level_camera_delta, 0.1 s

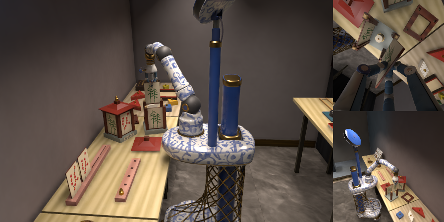R -127 593 1930, 1 100 -1, -16 1 99, 0, tips 0 -9 146, 5 5 146, -5 5 145. Base. Camera 920, -1 39 92, 100 3 0

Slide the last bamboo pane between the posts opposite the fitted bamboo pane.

R500530500500500500540t500529480i467480467m533480467 B500500500
